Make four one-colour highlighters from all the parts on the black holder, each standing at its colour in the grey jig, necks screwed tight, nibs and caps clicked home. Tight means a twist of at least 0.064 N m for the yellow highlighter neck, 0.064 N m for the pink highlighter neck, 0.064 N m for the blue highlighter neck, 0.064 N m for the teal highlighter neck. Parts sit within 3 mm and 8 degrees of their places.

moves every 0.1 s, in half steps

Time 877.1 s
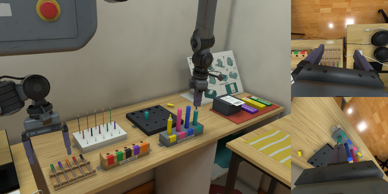C524 R559619497500600500506500400004e551479469 L430615393515597481408507463094e357569341

R500512500
R500512498
R500510498
R500506500
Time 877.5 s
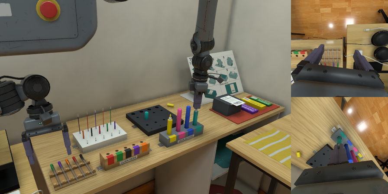C524 R559621497500600500506500400004e552481469 L430615393515597481408507463094e357569341

hold
R500502500
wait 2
R500504500
R500506500
R500508500
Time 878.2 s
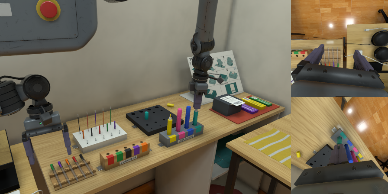C524 R560622497500600500506500400004e552482469 L430615394515597481408507463094e357569341

R500510500
R498510500
R498510499
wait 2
R498504499
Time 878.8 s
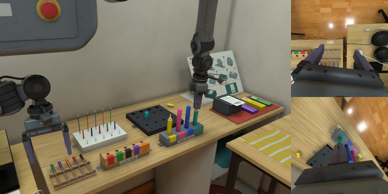C524 R560622497500600500506500400004e552482469 L430615394515597481408507463094e357569341

R498500499500500500513
hold
R500498500
hold
